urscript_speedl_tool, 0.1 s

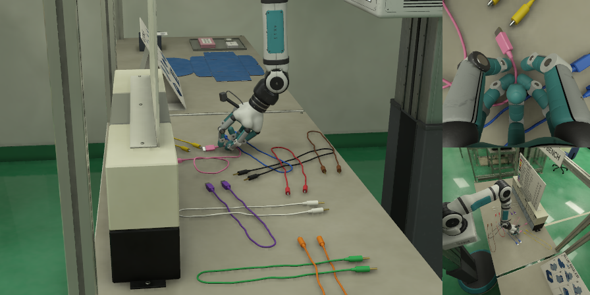R 23 701 1903, -56 83 6, 73 45 51, 20, tips 0 -24 146, 23 -8 147, 5 7 144, 13 -17 93, -9 -3 144. Base. Camera 716, 0 35 94, 100 0 0

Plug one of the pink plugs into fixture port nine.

speedl(in_tool([0.022, 0.025, -0.010, 0.00, 0.00, 0.00]), a=5)
rq_move(247)
set_thumb([0.000, 0.000, 0.000])
set_index([0.000, 0.000, 0.000])
set_middle([0.000, 0.000, 0.000])
set_ring([0.000, 0.000, 0.000])
set_little([0.000, 0.000, 0.000])
set_base([0.000, 0.000, 0.00])
